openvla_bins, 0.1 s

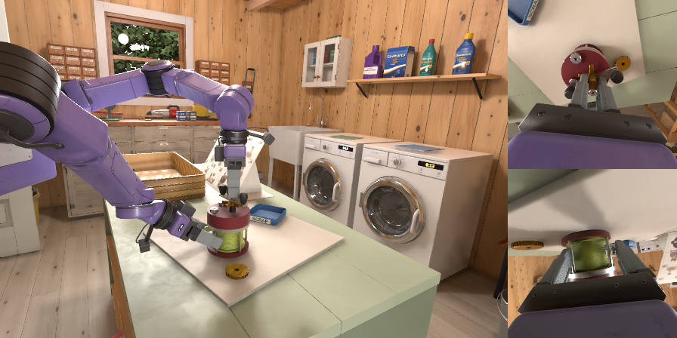R -115 170 741, 68 47 57, -53 -22 82, 81. L -52 55 716, -3 97 23, 13 24 -96, 20. Base. Camera 394, 4 -97 -23

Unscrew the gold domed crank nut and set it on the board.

128 128 128 128 128 128 192 128 128 128 129 88 118 0 128 128 128
